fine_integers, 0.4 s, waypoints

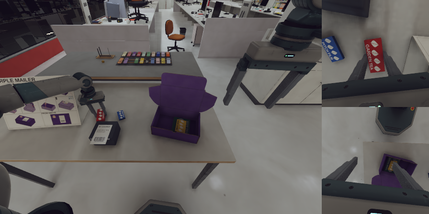R 442 -224 1134, 0 0 -100, 0 100 0, 114. L 610 472 795, 0 -1 -100, -42 91 -1, 48. Base. Head 7 44. Camera 136 11 1382, 71 9 -70, 12 -99 0
44171,-22428,113396,-12,31397,-71,11434,61005,47245,79481,-6677,30697,-105,4823,0,0,0,1233,7744

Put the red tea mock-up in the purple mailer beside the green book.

44179,-22423,113390,-14,31397,-73,11434,60910,46450,84682,-6536,30733,-113,3968,1,-12,-4,1257,7748
